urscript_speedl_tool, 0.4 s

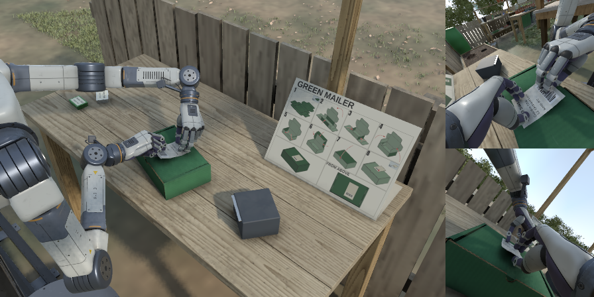R -215 854 1020, 54 75 38, 62 -66 43, 14, tips 15 32 124, 23 61 125, 6 61 126, -10 40 66, -21 39 60. L -145 865 1063, -31 93 -20, -40 6 91, 34, tips 16 -22 124, 24 -71 125, 7 -71 125, -10 -40 66, -22 -39 60. Base. Camera 956, 0 64 77, 100 1 0

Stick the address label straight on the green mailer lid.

speedl(in_tool([0.000, 0.001, 0.015, 0.60, 0.00, 0.00]), a=5) # right
rq_move(217) # right
set_thumb([0.000, 0.000, 0.000]) # right
set_index([0.000, 0.000, 0.000]) # right
set_middle([0.000, 0.000, 0.000]) # right
set_ring([0.000, 0.000, 0.000]) # right
set_little([0.000, 0.000, 0.000]) # right
speedl(in_tool([0.000, 0.000, 0.000, 0.00, 0.00, 0.00]), a=5) # left
rq_move(164) # left
set_thumb([-0.002, 0.002, 0.001]) # left
set_index([0.000, 0.000, 0.000]) # left
set_middle([0.000, 0.000, 0.000]) # left
set_ring([0.000, 0.000, 0.000]) # left
set_little([0.000, 0.000, 0.000]) # left
set_base([0.000, 0.000, 0.000])
